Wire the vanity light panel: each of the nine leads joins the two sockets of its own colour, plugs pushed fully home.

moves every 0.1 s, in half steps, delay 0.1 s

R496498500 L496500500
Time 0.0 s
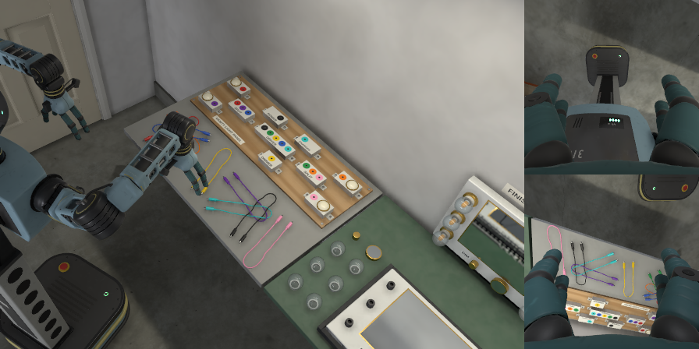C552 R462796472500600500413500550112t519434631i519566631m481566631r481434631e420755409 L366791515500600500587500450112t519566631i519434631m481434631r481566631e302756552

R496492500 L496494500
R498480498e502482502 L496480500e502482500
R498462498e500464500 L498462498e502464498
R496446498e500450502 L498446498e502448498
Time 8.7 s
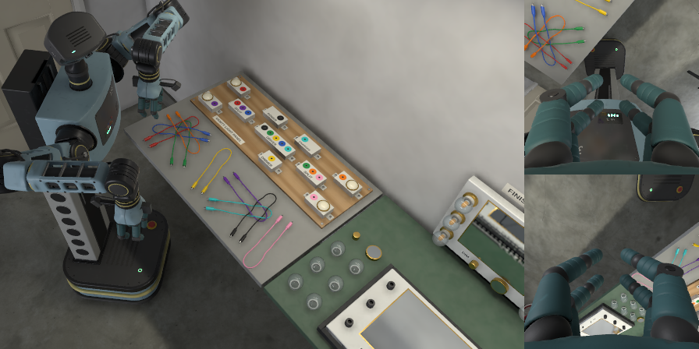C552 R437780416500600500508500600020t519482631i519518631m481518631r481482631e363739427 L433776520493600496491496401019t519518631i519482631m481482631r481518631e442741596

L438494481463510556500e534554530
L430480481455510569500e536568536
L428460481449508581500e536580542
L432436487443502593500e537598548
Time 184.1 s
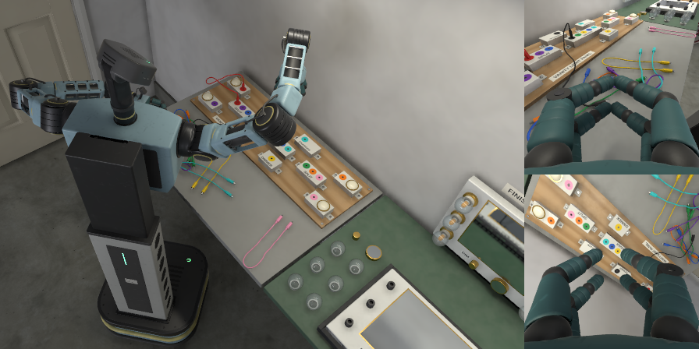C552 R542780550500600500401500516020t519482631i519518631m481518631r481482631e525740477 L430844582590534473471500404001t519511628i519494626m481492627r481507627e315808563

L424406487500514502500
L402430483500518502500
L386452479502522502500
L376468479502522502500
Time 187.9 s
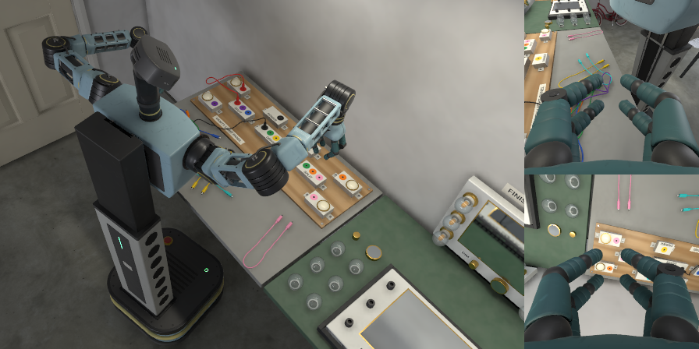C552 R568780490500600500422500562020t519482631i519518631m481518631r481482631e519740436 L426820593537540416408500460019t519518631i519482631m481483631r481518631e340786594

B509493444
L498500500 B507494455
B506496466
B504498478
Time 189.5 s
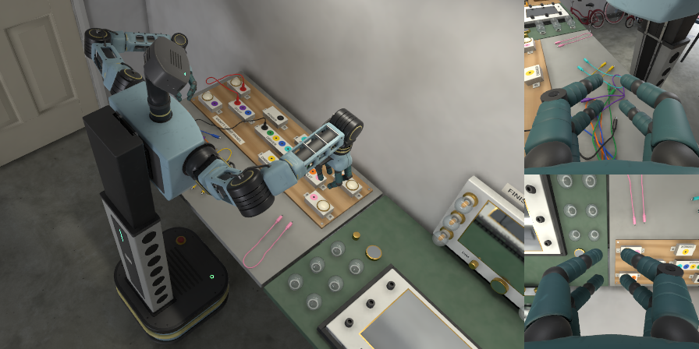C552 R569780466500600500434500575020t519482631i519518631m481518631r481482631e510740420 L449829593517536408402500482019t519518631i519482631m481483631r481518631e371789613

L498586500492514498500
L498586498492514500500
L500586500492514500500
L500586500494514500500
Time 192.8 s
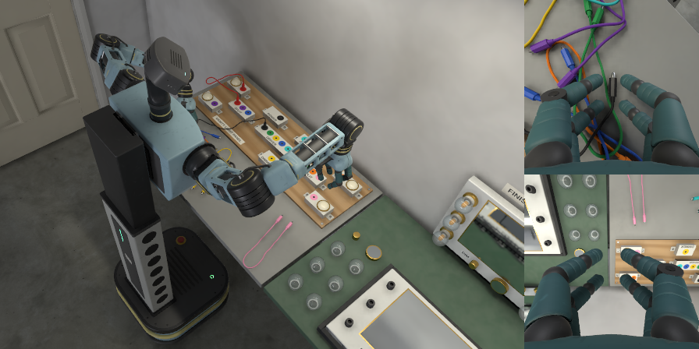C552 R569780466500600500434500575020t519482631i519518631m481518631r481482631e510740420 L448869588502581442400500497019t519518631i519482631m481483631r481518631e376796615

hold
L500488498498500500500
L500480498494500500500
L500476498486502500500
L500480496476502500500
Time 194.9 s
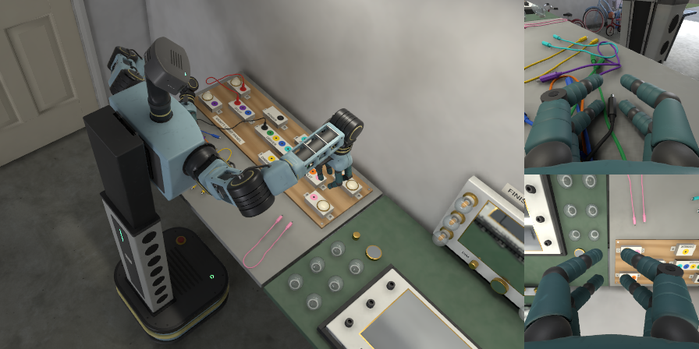C552 R569780466500600500434500575020t519482631i519518631m481518631r481482631e510740420 L448870584502526403400500498019t519518631i519482631m481483631r481518631e389810616

hold
hold
L498502500
hold
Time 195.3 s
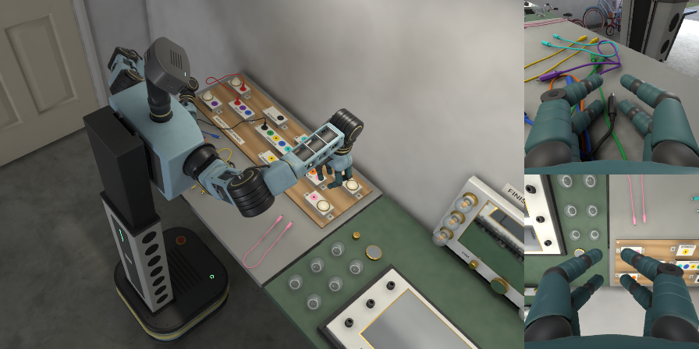C552 R569780466500600500434500575020t519482631i519518631m481518631r481482631e510740420 L448870584502526403400500498019t519518631i519482631m481483631r481518631e389810616

hold
hold
Lm500515495r500484495
Lm500517493r500482493
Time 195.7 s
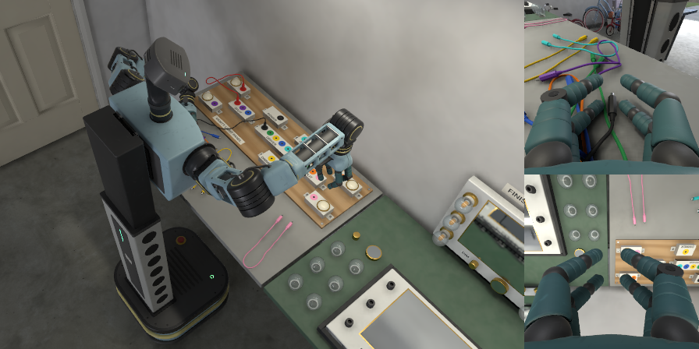C552 R569780466500600500434500575020t519482631i519518631m481518631r481482631e510740420 L448871584502526403400500498019t519518631i519482631m481483631r481517631e389810616

Lm500517493r500483493
Lm500517492r500483492
Lr500483492
hold
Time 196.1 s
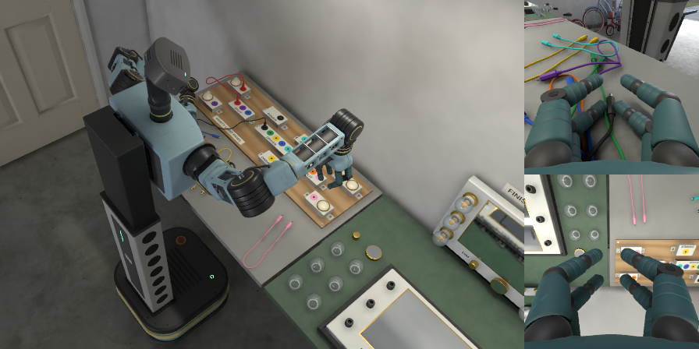C552 R569780466500600500434500575020t519482631i519518631m481518631r481482631e510740420 L448871584502526403400500498019t519518631i519482631m481487630r481510629e389811616

hold
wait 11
L498492500502502500500
L498480502506504500500
L500466504510506500500
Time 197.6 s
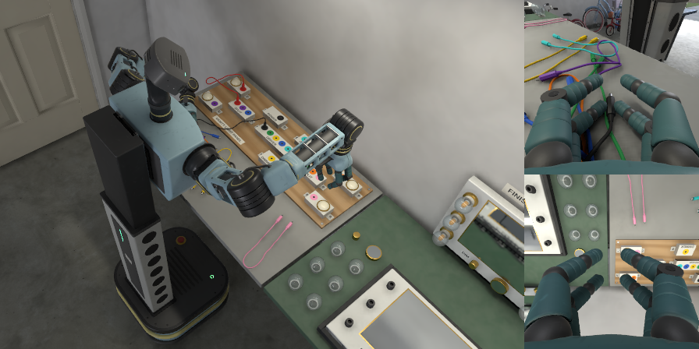C552 R570780466500600500434500575020t519482631i519518631m481518631r481482631e510740420 L448870584501527404400500499019t519518631i519482631m481487630r481510629e389810616

L500456504512506500500
L500450504512508500500
L498446504512508500500
L498446504512508500500
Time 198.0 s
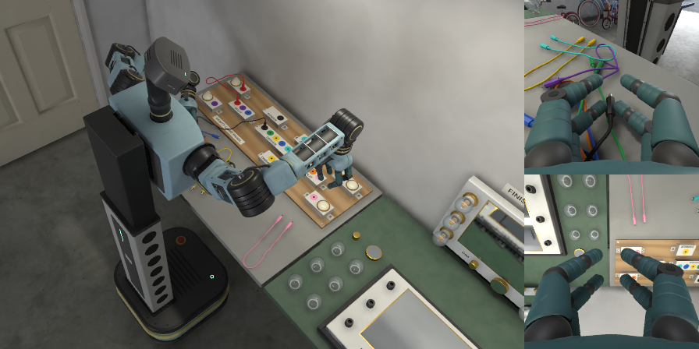C552 R569780466500600500434500575020t519482631i519518631m481518631r481482631e510740420 L448864585498532405400500502019t519518631i519482631m481487630r481510629e387806617

L498448504512508500500
L500458504510508500500
L500470504508506500500
L498482502
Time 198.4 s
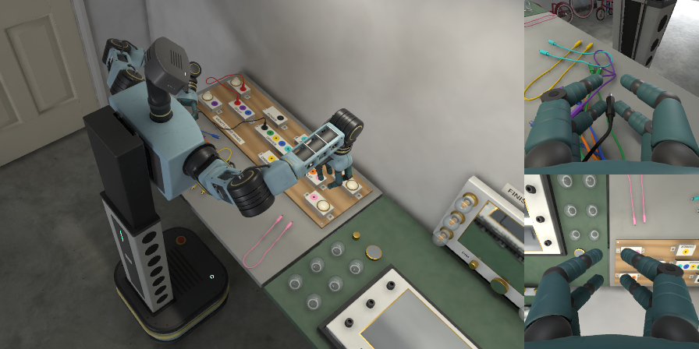C552 R569780466500600500434500575020t519482631i519518631m481518631r481482631e510740420 L448855586494540408400500507019t519518631i519482631m481487630r481510629e384802618

hold
hold
hold
hold
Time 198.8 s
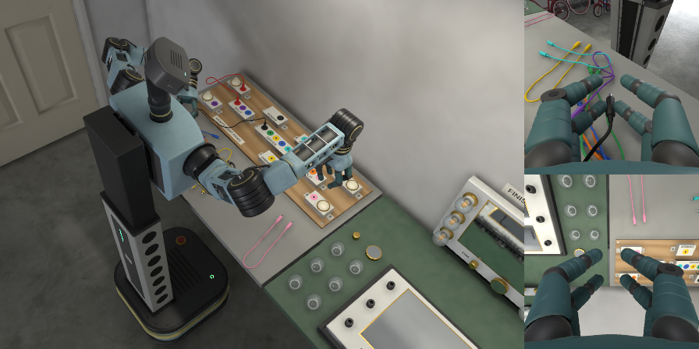C552 R569780466500600500434500575020t519482631i519518631m481518631r481482631e510740420 L448853587492541409400500508019t519518631i519482631m481487630r481510629e384801618

L506498502502502500500
L514492506506504498500
L530484512514508498500
L546476519520512498500
L564468527528518496500e562500517
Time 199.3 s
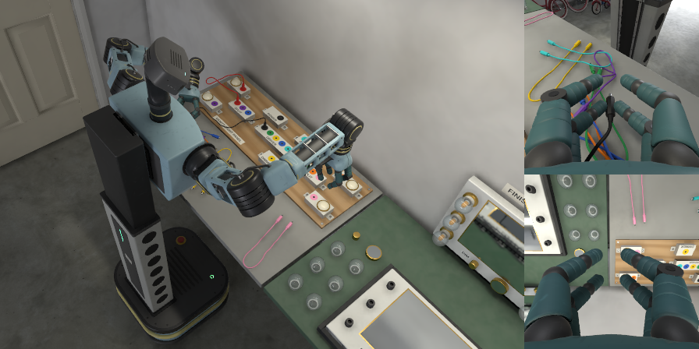C552 R569780466500600500434500575020t519482631i519518631m481518631r481482631e510740420 L450852588491544411401500510019t519518631i519482631m481487630r481510629e386801618

L576462533532522494500e578494519
L584456537536524492500
L588454537538526490500
L588454537538526488500
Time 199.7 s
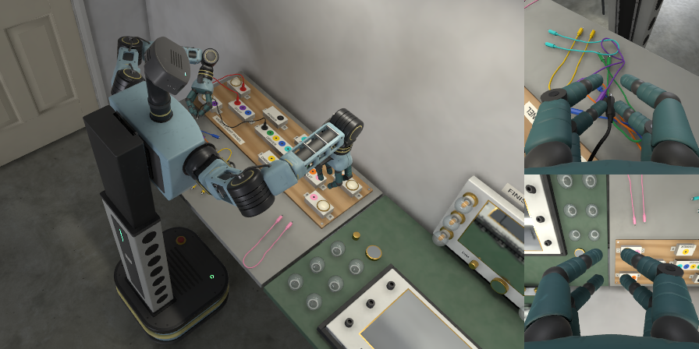C552 R570780466500600500434500575020t519482631i519518631m481518631r481482631e510740420 L464846595481561423403500524019t519518631i519482631m481487630r481510629e402800622

L588456537538524488500
L586456537538524486500
L586458537538524484500e592464495
L588458537538524482500e586450491
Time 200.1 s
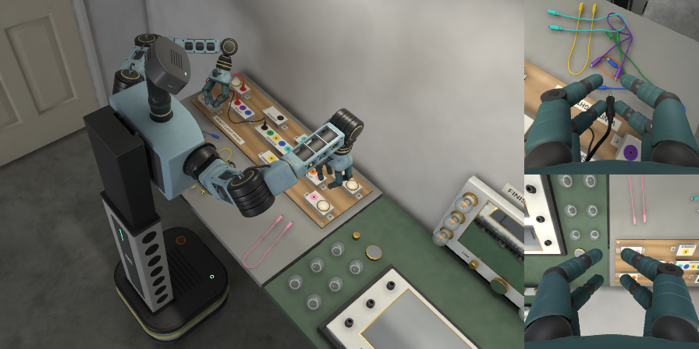C552 R570780466500600500434500575020t519482631i519518631m481518631r481482631e510740420 L478840601476576440407500537019t519518631i519482631m481487630r481510629e415798622

L588460535538524482500e586440487
L590464531536524480500
L594470523536524478500
L604478511534526476500
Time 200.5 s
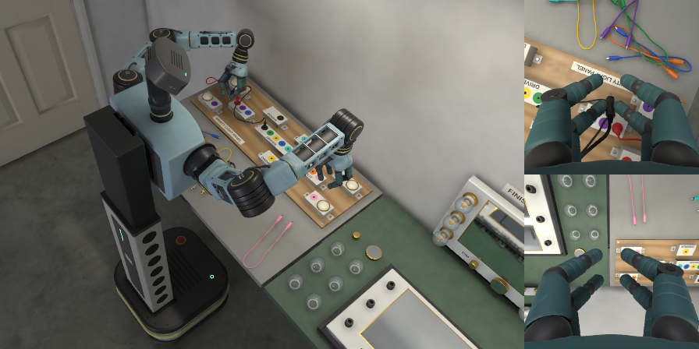C552 R570780466500600500434500575020t519482631i519518631m481518631r481482631e510741420 L495832608478590464414500551019t519518631i519482631m481487630r481510629e433787619

L612486501534526476500
L618494493534526474500
L620498489532526474500
L620500487532526472500
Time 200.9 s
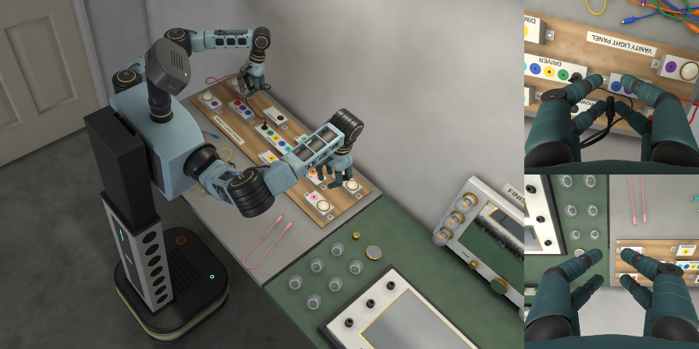C552 R570780466500600500434500575020t519482631i519518631m481518631r481482631e510741420 L512830609486597482422500562019t519518631i519482631m481487630r481510629e444784614

L618502487530526470500
L606522489530526468500
L586546493528524468500
L556576495524522470500
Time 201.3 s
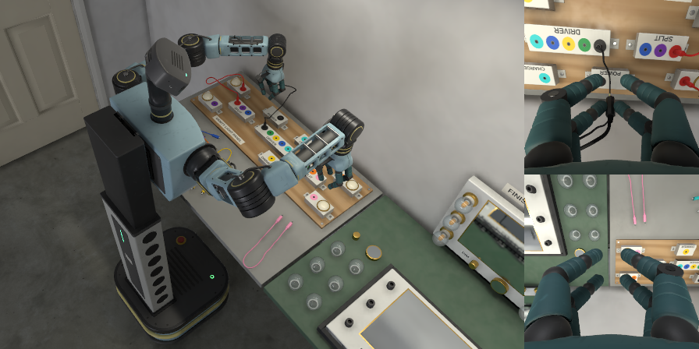C552 R570780465500600500434500575020t519482631i519518631m481518631r481482631e510741420 L535832607502600503434500575019t519518631i519482631m481487630r481510629e458783602

L530594500520520472500
L510596500516518476500
L500584500512514482500
L496560500508510488500
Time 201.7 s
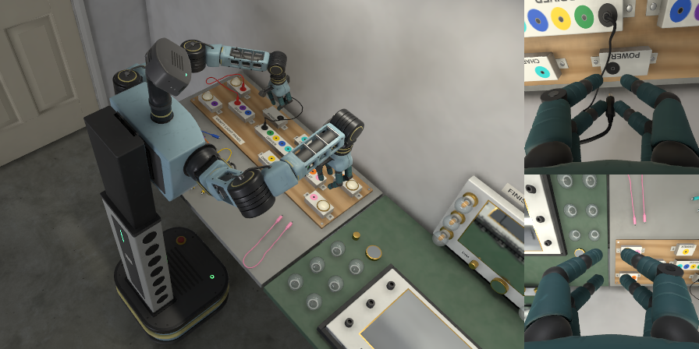C552 R570780466500600500434500575020t519482631i519518631m481518631r481482631e510741420 L542847607518597513442500582019t519518631i519482631m481487630r481510629e455791605

L496538500504506492500
L496520500
hold
L496502500
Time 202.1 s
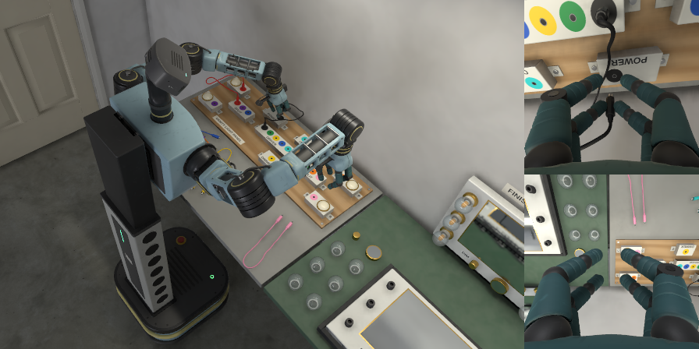C552 R570780466500600500434500575020t519482631i519518631m481518631r481482631e510741420 L542853607523596515445500584019t519518631i519482631m481487630r481510629e453794606

hold
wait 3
L496498502
hold
hold
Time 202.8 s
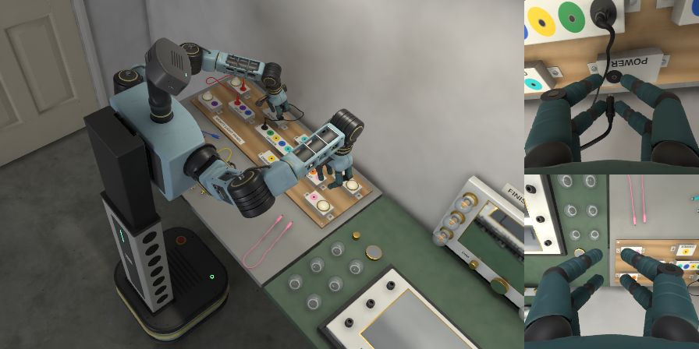C552 R570780466500600500434500575020t519482631i519518631m481518631r481482631e510741420 L542853607523596515445500584019t519518631i519482631m481487630r481510629e453794606

L496498500
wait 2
Re504490498 L492510500e502498496
L490524500498500502500
L486534500498500504500
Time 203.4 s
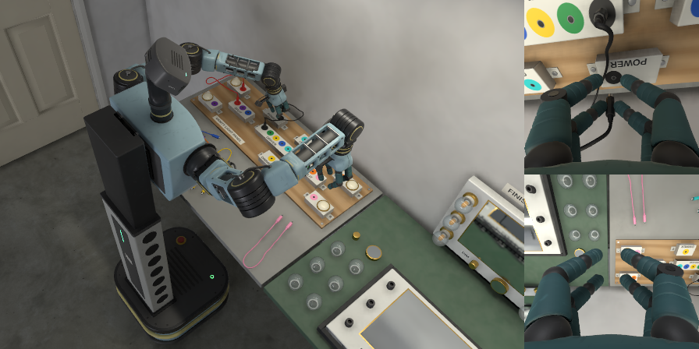C552 R570780466500600500434500575020t519482631i519518631m481518631r481482631e510739420 L541855608522596515445500584019t519518631i519482631m481487630r481510629e453794606

L486534500496500504500
L490528500
L494520502
L498514502
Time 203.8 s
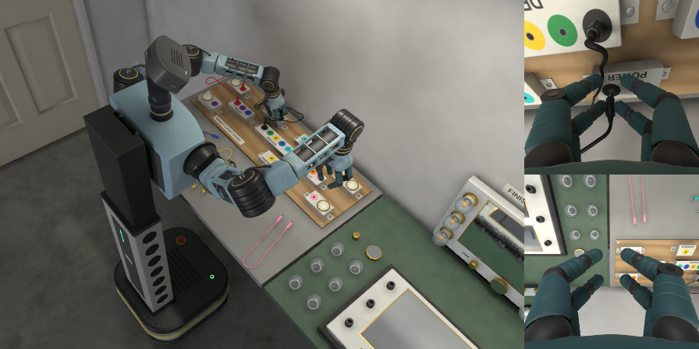C552 R570780466500600500434500575020t519482631i519518631m481518631r481482631e510739420 L540860608520597513445500584019t519518631i519482631m481487630r481510629e452796606

L502508502
L504506502
L504504502
L500504502500500502500
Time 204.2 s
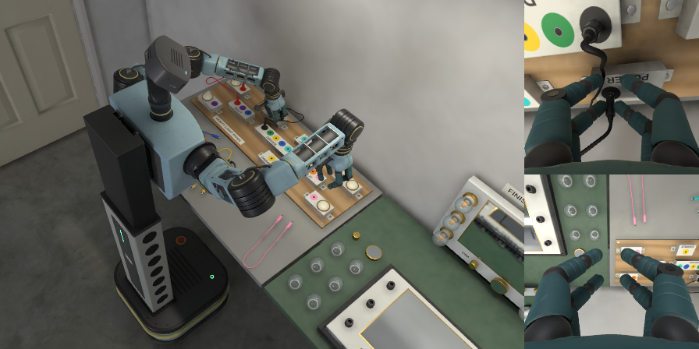C552 R570780466500600500434500575020t519482631i519518631m481518631r481482631e510739420 L540862608520597513445500584019t519518631i519482631m481487630r481510629e453797605

L496506500498500504500
L496510500496500508500
L498512500494500510500
L498512500494500508500
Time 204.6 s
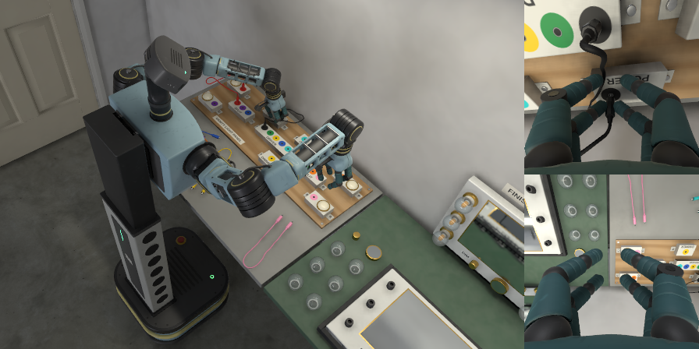C552 R569780465500600500434500575020t519482631i519518631m481518631r481482631e510739420 L541863608517598511445500584019t519518631i519482631m481487630r481510629e455797603

hold
hold
hold
L498502500t500503500i500497500m500494501r500506501
L498496498500500500500i500496500m500490502r500515503
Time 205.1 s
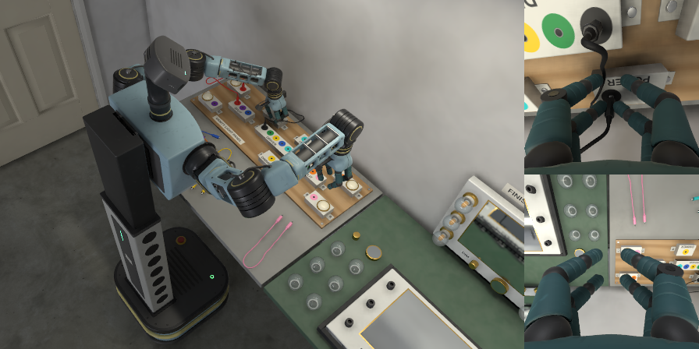C552 R569780465500600500434500575020t519482631i519518631m481518631r481482631e510739420 L541863608516598510445500584019t519518631i519482631m481487630r481509629e456797602

Lm500489502r500516503
L498492500i500499500m500493501r500511502
L498484500m500499500r500502501
L498476500r500498500
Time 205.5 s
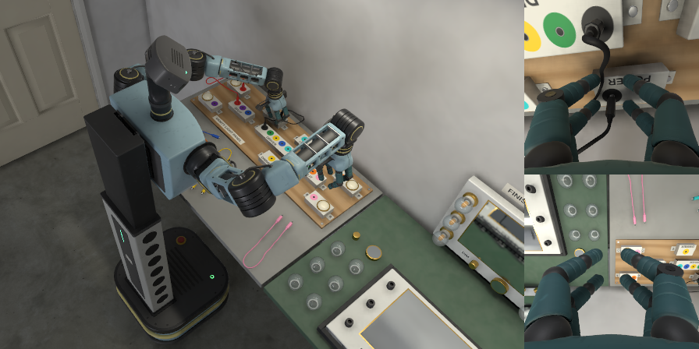C552 R570780466500600500434500575020t519482631i519518631m481518631r481482631e510739420 L541862608515598510445500584025t519521631i519479631m481477631r481523631e456797602

L500472502500500502500m500502500
L500474502
L500482502
L498490500
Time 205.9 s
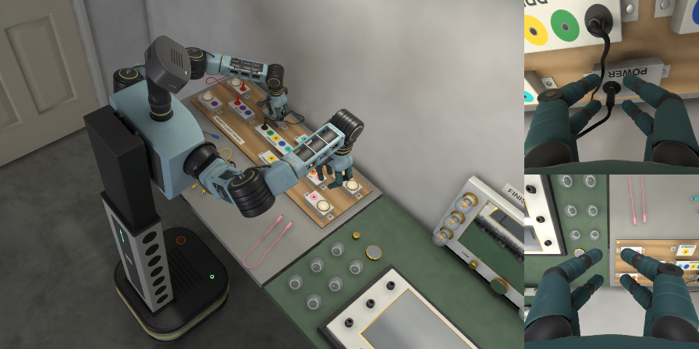C552 R570780466500600500434500575020t519482631i519518631m481518631r481482631e510739420 L541858608515598510445500584025t519521631i519479631m481479631r481521631e457795602

hold
hold
hold
L500500500
hold
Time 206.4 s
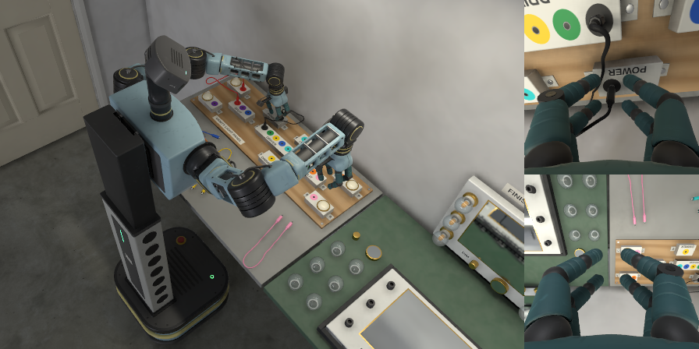C552 R570780466500600500434500575020t519482631i519518631m481518631r481482631e510739420 L541857608515598510445500584025t519521631i519479631m481479631r481521631e457795602

L502498500
L500498500
hold
hold
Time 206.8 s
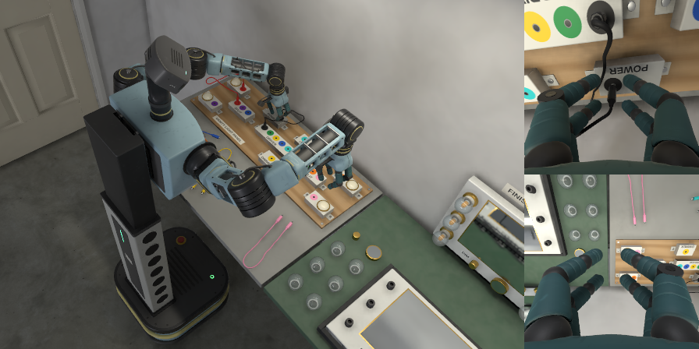C552 R570780466500600500434500575020t519482631i519518631m481518631r481482631e510739420 L542858608514598510445500584025t519521631i519479631m481479631r481521631e458795601

Lm500508500r500493500
Lm500518494r500482494
Lm500518494r500482494
Lm500517493r500483493
Lm500516492r500484492
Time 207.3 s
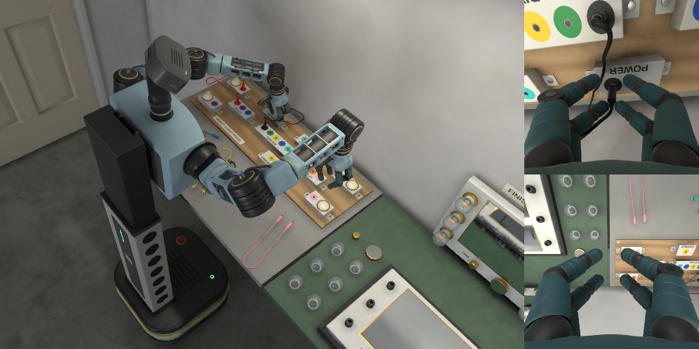C552 R570780466500600500434500575020t519482631i519518631m481518631r481482631e510739420 L542858608514598510445500584025t519521631i519479631m481491628r481509628e458795601

L498498500m500516491r500484491
Lr500484491
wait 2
L492500500
L488502498
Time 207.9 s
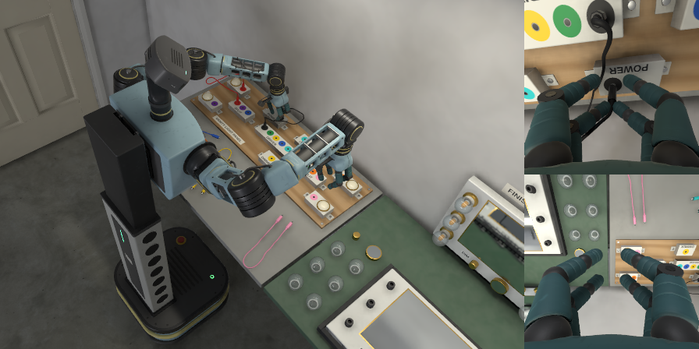C552 R570780466500600500434500575020t519482631i519518631m481518631r481482631e510739420 L542858608514598510445500584025t519521631i519479631m481492628r481509628e458795601

L488510500
L492518500
L496524500
L498530502
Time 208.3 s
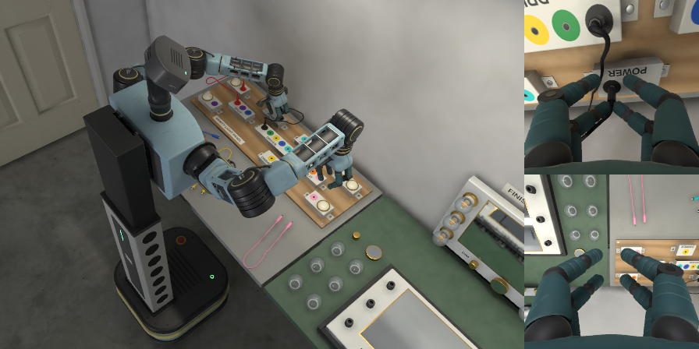C552 R569780465500600500434500575020t519482631i519518631m481518631r481482631e510739420 L541858608515598510445500584025t519521631i519479631m481492627r481508628e456795602

L498532502
L498534504
L496534502
L496534502
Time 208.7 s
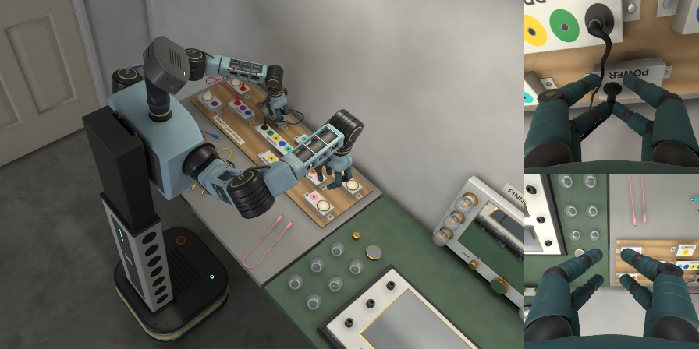C552 R569780465500600500434500575020t519482631i519518631m481518631r481482631e510739420 L541860608516598511445500584025t519521631i519479631m481492627r481507625e457796602

hold
hold
hold
L494512500
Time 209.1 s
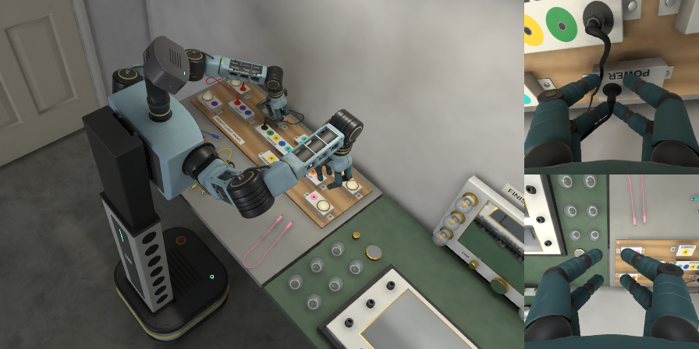C552 R569780465500600500434500575020t519482631i519518631m481518631r481482631e510739420 L542861608517598511445500584025t519521631i519479631m481493626r481507625e457797602

L494498500
L496488500
L496482498
L494482498
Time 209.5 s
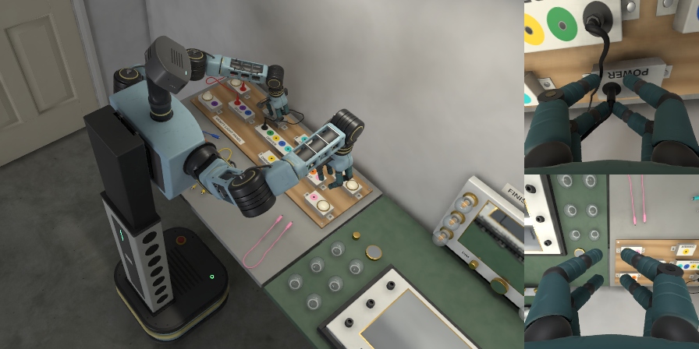C552 R570780466500600500434500575020t519482631i519518631m481518631r481482631e510739420 L542860608515598510445500584025t519521631i519479631m481492627r481507626e457796602

Le504490500
hold
hold
L494496496
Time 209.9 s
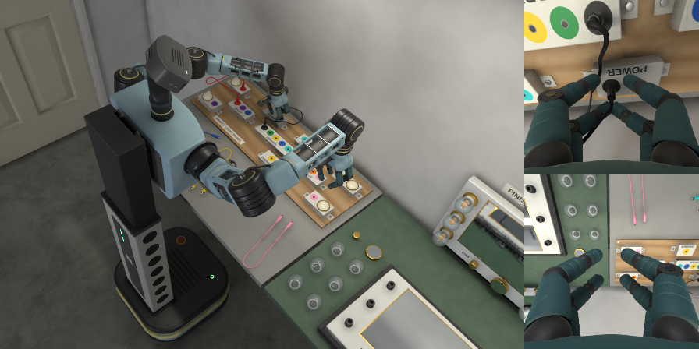C552 R570780466500600500434500575020t519482631i519518631m481518631r481482631e510739419 L542858609514598510445499584025t519521631i519479631m481495626r481505626e457795602

hold
hold
hold
L496498500
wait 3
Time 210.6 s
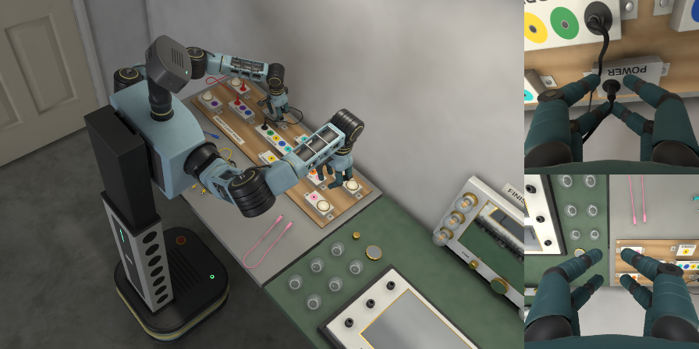C552 R570780466500600500434500575020t519482631i519518631m481518631r481482631e510739419 L541858609514598510445500584025t519521631i519479631m481495626r481505626e457795602

hold
Lt500503500i500497500m500481505r500520505
Lm500475505r500524505
Lm500472505r500527505
Lm500488502r500513502
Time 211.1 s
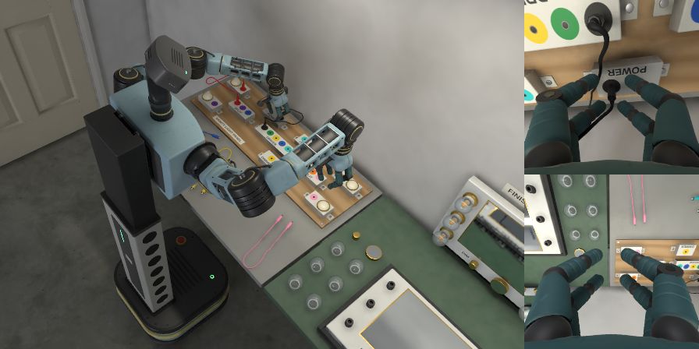C552 R570780466500600500434500575020t519482631i519518631m481518631r481482631e510739419 L541858608514598510445500584030t519523631i519477631m481480631r481520631e457795602

Lm500499500r500501500
Lm500505500r500495500
hold
hold
